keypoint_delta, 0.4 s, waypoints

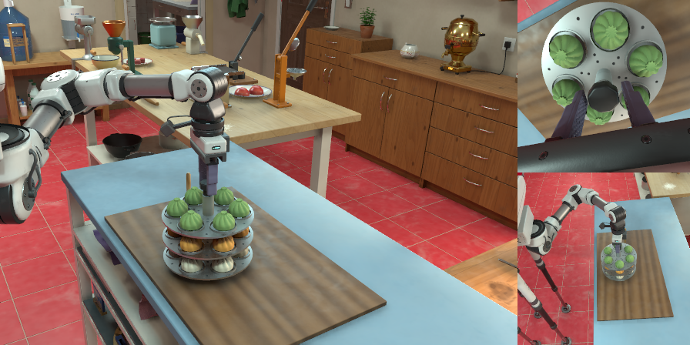R -95 494 1055, 0 100 -1, -39 1 92, 45. Base. Camera 706, 1 40 92, 100 -4 0

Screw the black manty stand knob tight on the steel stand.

R500500500538500546462500454 B500500500
